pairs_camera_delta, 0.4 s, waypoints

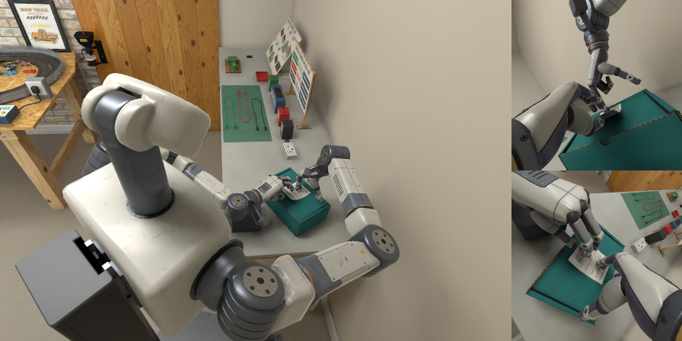R 199 86 1057, 11 84 52, -56 -38 74, 96, tips 15 -10 123, 24 105 125, 7 104 125, -10 40 66, -22 39 60. L 116 79 1052, 59 19 79, -52 83 19, 15, tips 14 -34 124, 24 -64 126, 7 -64 125, -10 -41 58, -22 -41 52. Base. Camera 915, 5 -71 -71

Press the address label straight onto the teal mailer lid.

R: position x=-1 y=+4 z=+2 rotation rx=-0.9 ry=-0.2 rz=-0.3 thumb thumb_x=+0 thumb_y=+0 thumb_z=+0 index index_x=+0 index_y=+0 index_z=+0 middle middle_x=+2 middle_y=+4 middle_z=+0 ring ring_x=+1 ring_y=+1 ring_z=+0 little little_x=+0 little_y=+0 little_z=+0 | L: position x=-2 y=+4 z=+2 rotation rx=-9.6 ry=-10.0 rz=+9.9 grip=+9 thumb thumb_x=+1 thumb_y=+10 thumb_z=+0 index index_x=+0 index_y=+0 index_z=-1 middle middle_x=-1 middle_y=+1 middle_z=+0 ring ring_x=+0 ring_y=+1 ring_z=+6 little little_x=+0 little_y=+1 little_z=+6 | base forward=+0 left=+0 turn_left=+0.0
